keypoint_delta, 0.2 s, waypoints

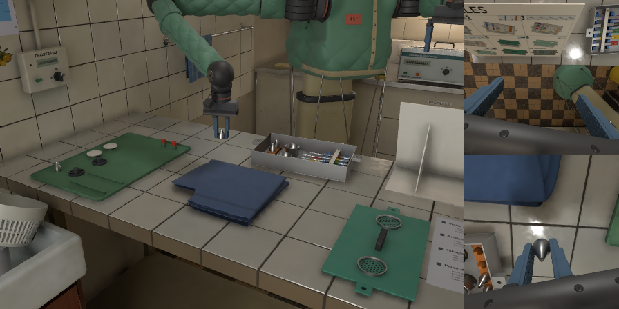R -38 490 1306, 0 100 0, -97 0 24, 24. L 627 192 1199, 0 100 0, -74 0 67, 110. Base. Camera 589, 0 40 92, 100 0 0

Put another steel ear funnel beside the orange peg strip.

R563508505476499505525499496 L500500500 B500500500
